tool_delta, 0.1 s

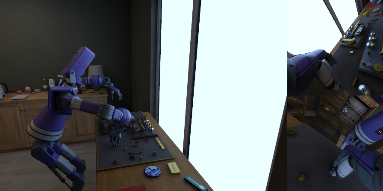R -210 715 1207, 0 100 0, -97 0 -25, 2, tips 15 34 124, 16 57 126, 7 44 71, -10 40 62. L -294 544 1840, 0 100 0, -97 0 26, 70, tips 15 -4 124, 24 -89 125, 7 -89 125, -10 -40 66. Base. Camera 748, 0 27 96, 100 0 0

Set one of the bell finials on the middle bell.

R500500500500500500498t501511497i501490497m500500497r500500497 L500500500500500500501t500500500i500500500m500500500r500500499 B500500500
